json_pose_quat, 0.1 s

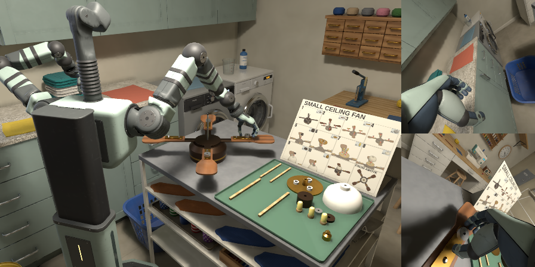R 471 -492 119, 0 0 -100, 28 -96 0, 43, tips 12 11 104, 18 67 105, 3 67 105, -11 68 102. L 425 331 283, 0 0 -100, -99 -17 0, 48, tips 13 -9 104, 17 -70 106, 4 -70 105, -10 -71 103. Base. Camera -811 -653 712, 87 26 -42, 28 -96 -1
{"right": {"position": [0.471, -0.492, 0.119], "rotation": [0.002, 0.990, 0.141, -0.002], "gripper": 0.043, "thumb": [0.012, 0.011, 0.104], "index": [0.018, 0.067, 0.105], "middle": [0.003, 0.067, 0.105], "ring": [-0.011, 0.068, 0.102]}, "left": {"position": [0.425, 0.331, 0.283], "rotation": [0.001, -0.764, 0.645, -0.002], "gripper": 0.048, "thumb": [0.013, -0.009, 0.104], "index": [0.017, -0.070, 0.106], "middle": [0.004, -0.070, 0.105], "ring": [-0.010, -0.071, 0.103]}, "base": [0.000, 0.000, 0.000]}

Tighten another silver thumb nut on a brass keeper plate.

{"right": {"position": [0.472, -0.491, 0.118], "rotation": [0.002, 0.936, 0.351, -0.002], "gripper": 0.044, "thumb": [0.013, 0.011, 0.104], "middle": [0.003, 0.068, 0.105]}, "left": {"position": [0.426, 0.331, 0.282], "index": [0.018, -0.070, 0.105], "middle": [0.003, -0.070, 0.106]}}
